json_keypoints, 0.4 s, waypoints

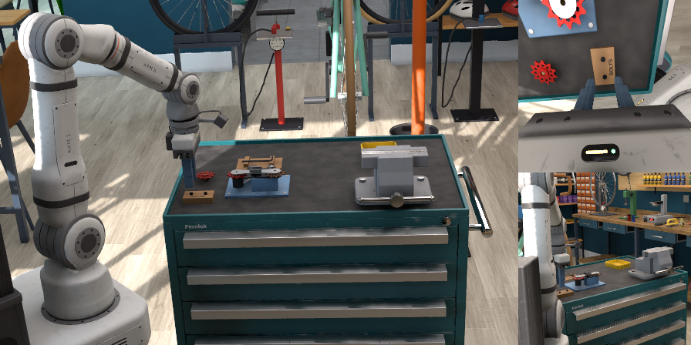R 411 58 57, 0 0 -100, -71 -70 0, 32. Base. Camera -640 -1465 856, 58 71 -40, 75 -66 -6
{"arm": {"points": [410.3, 57.9, 177.2, 429.1, 76.2, 57.3, 392.1, 39.8, 57.2]}, "base": [0.0, 0.0, 0.000]}

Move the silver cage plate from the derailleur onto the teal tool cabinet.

{"arm": {"points": [457.5, 27.3, 215.2, 475.9, 45.7, 95.2, 439.0, 9.3, 95.2]}, "base": [0.3, 0.0, 0.000]}
